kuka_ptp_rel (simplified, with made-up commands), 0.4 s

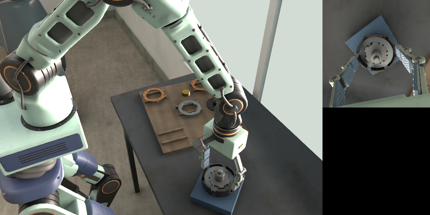R joints 43 44 12 106 -15 32 -43, 425 -266 86, 0 1 -100, -36 93 1, 95. Torso joints 348. Base. Camera 94 -702 800, 27 71 -65, 92 -39 -5

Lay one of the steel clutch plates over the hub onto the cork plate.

PTP_REL {A1 -0.23, A2 -0.48, A3 -0.29, A4 0.05, A5 0.69, A6 0.30, A7 1.26}
GRIP(52.9)
